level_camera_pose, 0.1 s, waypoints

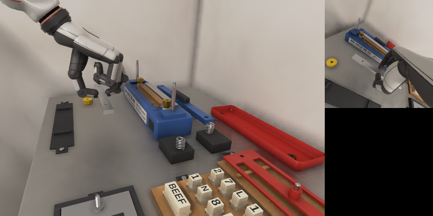R -151 189 518, 2 100 2, 92 -3 38, 6, tips 25 47 154, 25 85 156, 9 64 89, -15 61 79, -31 60 72. Base. Camera 266, 2 38 93, 100 -5 0
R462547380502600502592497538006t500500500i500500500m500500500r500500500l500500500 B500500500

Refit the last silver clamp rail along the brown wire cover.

R470545389508600504592491538000t501512495i502489495l501500500
